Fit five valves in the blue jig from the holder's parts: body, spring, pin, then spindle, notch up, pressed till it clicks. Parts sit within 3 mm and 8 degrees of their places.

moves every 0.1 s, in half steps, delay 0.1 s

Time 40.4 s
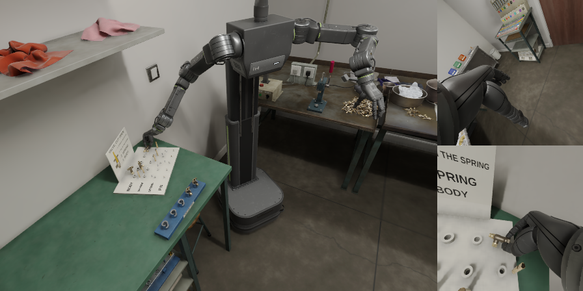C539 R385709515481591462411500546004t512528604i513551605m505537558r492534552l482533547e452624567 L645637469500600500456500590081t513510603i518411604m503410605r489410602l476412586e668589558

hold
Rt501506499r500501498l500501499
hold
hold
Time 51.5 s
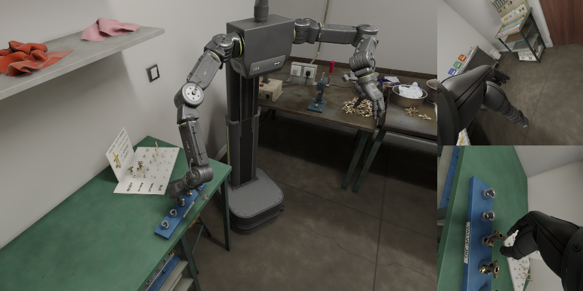C539 R447693412486588546405501469015t513520604i513559606m505536562r492534555l482533550e465604457 L645637468500600500456500590081t513510603i518411604m503410605r489410602l476412586e668589558

R501482503
R499466502497500498500i499498499
R496458502489498487500t500505499i500494498m500500499r500500499
R494462503479496476500t500501500i500498500m500501500r499500500
R489474503471494462500t500503500i500497500m500500499
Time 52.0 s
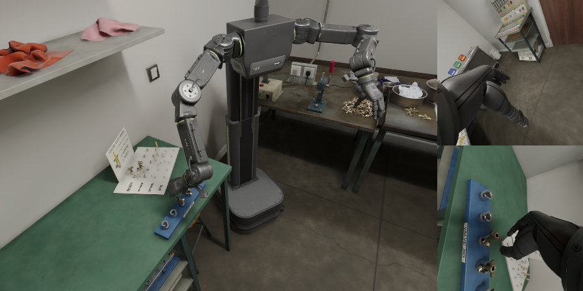C539 R447688411489589543405503468011t513522604i513556604m505536562r492534555l482533550e458599459 L645637468500600500456500590081t513510603i518411604m503410605r489410602l476412586e668589558

R487486502463494451500t500503500i500497500m500500499r500500499l501500499
R487496502461496448500t500502499i500498499m500500499
R487504502461498448500t500499500i500501500m500501500r501500500l501500500
R490512501469500457500t500497501i500503501m500500501r500500501l500500501
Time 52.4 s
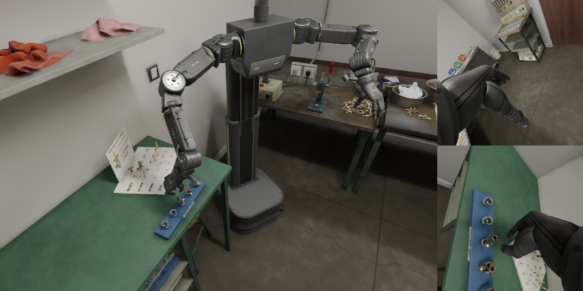C539 R445687411510596526409519463008t513525604i513553604m505536561r492533554l482533549e445593468 L644637468500600500456500590081t513510603i518411604m503410605r489410602l476412586e668589558

R493518500477502468500t500497501i500503501
R496516500m500500501
hold
R499504502498500496500
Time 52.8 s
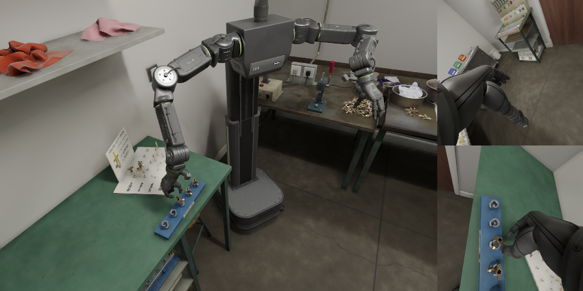C539 R445690410526595514413530461012t513522605i513557605m505537562r492533555l482533550e441593472 L645637468500600500456500590081t513510603i518411604m503410605r489410602l476412586e668589558

hold
hold
hold
R498510499500506500500
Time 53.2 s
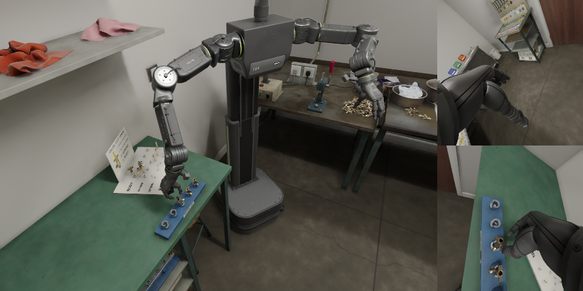C539 R445690410527595513413530461013t513522605i513557605m505537562r492533555l482533550e441593472 L644637468500600500456500590081t513510603i518411604m503410605r489410602l476412586e668589558

R499522495499510502500
R500530496499510502500
R501528498
R504526505
